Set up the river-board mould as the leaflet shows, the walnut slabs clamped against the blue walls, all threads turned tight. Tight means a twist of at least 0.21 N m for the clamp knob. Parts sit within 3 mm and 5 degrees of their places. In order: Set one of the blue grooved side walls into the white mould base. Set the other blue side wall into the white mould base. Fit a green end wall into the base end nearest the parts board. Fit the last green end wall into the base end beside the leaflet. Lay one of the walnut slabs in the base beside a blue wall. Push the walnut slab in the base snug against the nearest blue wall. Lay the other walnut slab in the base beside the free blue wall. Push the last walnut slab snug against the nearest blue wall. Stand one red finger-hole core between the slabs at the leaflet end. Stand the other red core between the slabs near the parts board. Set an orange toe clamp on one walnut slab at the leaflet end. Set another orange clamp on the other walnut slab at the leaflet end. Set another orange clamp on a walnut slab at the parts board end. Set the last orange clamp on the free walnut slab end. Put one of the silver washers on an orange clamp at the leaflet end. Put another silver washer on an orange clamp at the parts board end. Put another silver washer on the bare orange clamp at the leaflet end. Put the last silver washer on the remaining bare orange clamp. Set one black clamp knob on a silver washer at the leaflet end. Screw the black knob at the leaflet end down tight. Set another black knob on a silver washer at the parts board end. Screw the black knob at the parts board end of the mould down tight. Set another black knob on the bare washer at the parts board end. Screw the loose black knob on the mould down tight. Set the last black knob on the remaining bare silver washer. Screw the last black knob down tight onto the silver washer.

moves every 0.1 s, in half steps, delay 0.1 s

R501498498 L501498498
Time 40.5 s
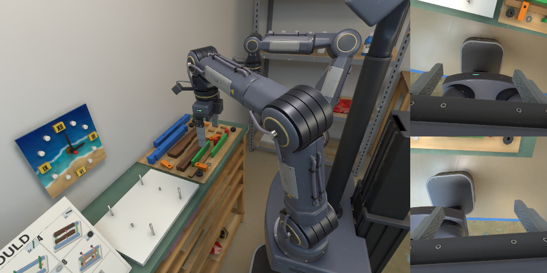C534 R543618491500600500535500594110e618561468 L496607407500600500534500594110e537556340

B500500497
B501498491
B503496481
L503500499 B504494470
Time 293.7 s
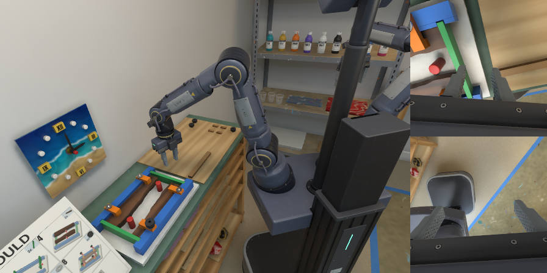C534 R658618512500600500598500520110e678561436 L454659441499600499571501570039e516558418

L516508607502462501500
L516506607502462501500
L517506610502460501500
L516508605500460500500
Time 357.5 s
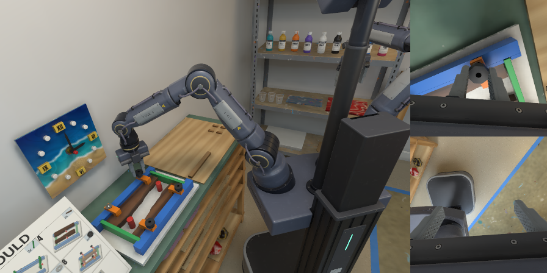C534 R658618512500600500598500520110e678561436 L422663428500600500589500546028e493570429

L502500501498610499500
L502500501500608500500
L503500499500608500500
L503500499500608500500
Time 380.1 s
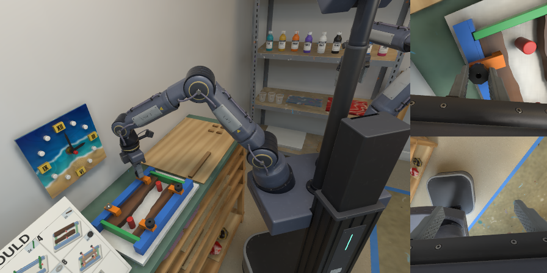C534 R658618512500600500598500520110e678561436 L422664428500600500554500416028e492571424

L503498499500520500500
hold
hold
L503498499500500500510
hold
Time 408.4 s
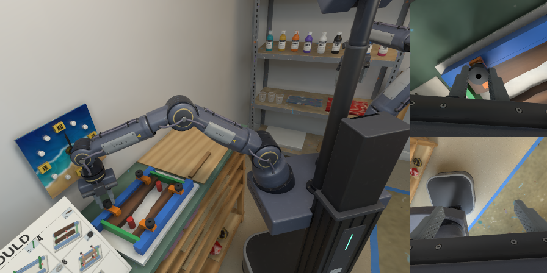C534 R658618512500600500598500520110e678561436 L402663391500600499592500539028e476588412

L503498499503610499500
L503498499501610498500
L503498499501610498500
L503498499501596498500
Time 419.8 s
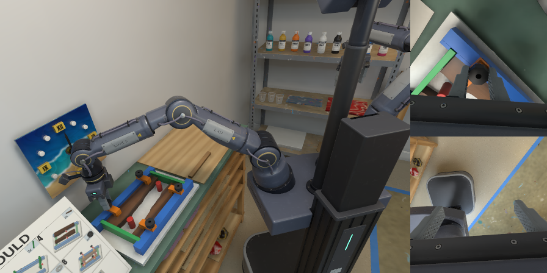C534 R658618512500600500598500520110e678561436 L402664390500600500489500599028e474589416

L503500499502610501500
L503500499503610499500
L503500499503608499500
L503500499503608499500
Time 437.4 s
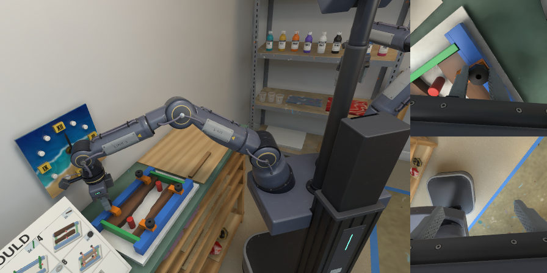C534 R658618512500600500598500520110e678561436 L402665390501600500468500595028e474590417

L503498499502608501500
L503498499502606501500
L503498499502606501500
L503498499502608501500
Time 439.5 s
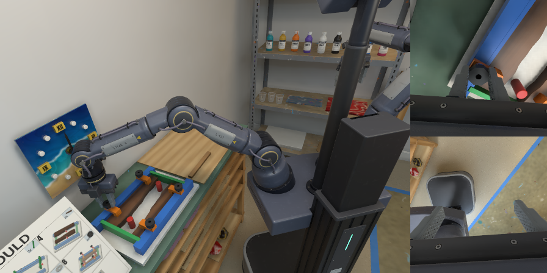C534 R658618512500600500598500520110e678561436 L402665391500600500600500496028e476588410

L501498498500508500500
hold
hold
L503498499500502500511
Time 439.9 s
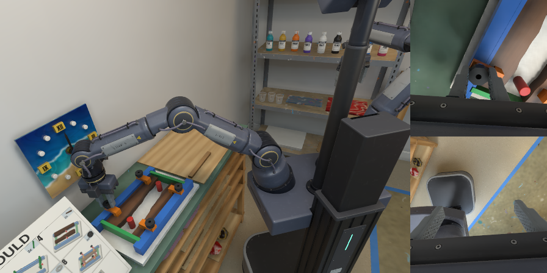C534 R658618512500600500598500520110e678561436 L403665391500600500599500489028e476588410

hold
hold
hold
hold
hold
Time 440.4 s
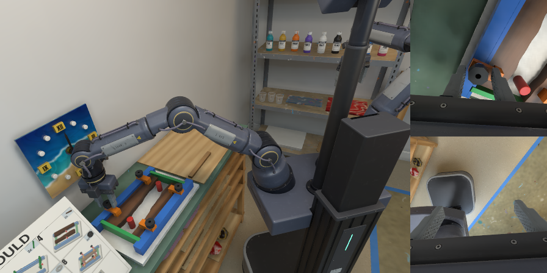C534 R658618512500600500598500520110e678561436 L403665390500600500599500489039e476588410

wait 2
L502486501500500500540
L502472501499500502540
L508448502499500502540
L521428503500500500540
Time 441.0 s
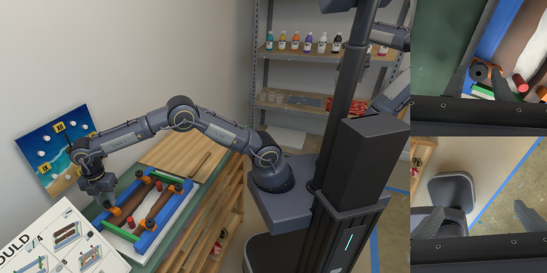C534 R657618512500600500598500520110e678561436 L403661391500600500599500488039e477587410

L542420509500500500540
L563430512500500500540
L580440518500500500540
L590452521501500498531
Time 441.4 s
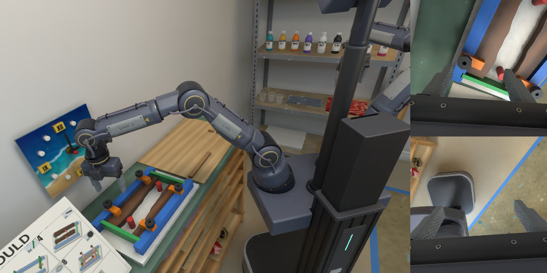C534 R658618512500600500598500520110e678561436 L412646393499600500599501488079e485577412

L593460520
L591462519
L578468517500500500500
L566474516
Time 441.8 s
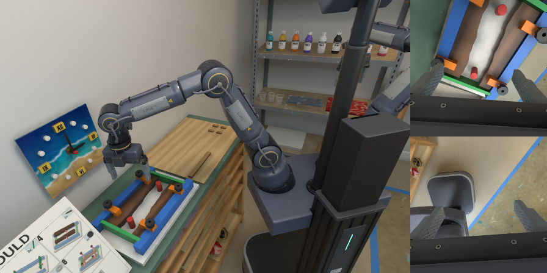C534 R658618512500600500598500520110e678561436 L430638397499600500599501488110e503564416

L548480512
L531488506
L513494502
hold
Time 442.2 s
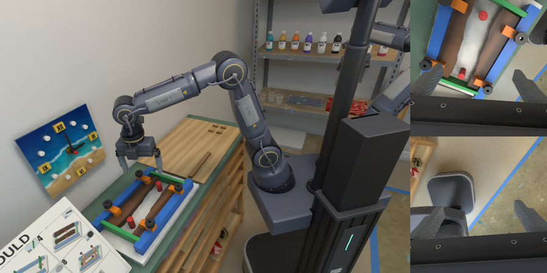C534 R658618512500600500598500520110e678561436 L439635399499600500599501488110e513559418

hold
hold
hold
hold
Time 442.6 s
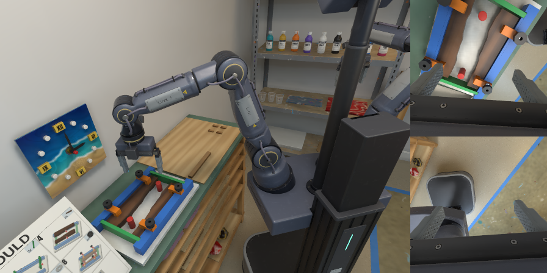C534 R658618512500600500598500520110e678561436 L439635399500600500599500488110e513559418

hold
hold
hold
hold
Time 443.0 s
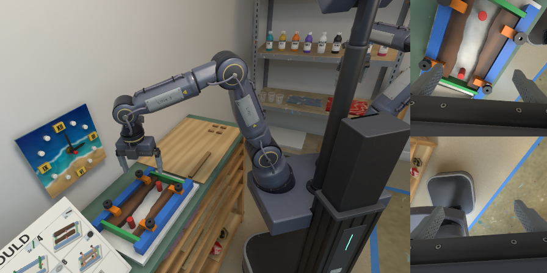C534 R658618512500600500598500520110e678561436 L439635399500600500599500488110e513559418

hold
hold
hold
hold
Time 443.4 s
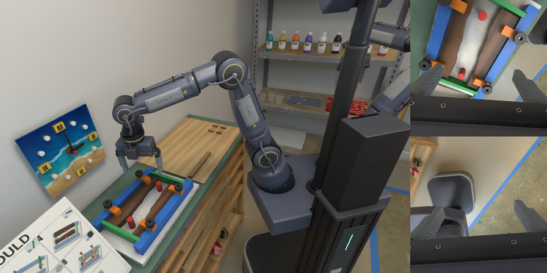C534 R658618512500600500598500520110e678561436 L439635399500600500599500488110e513559418

done
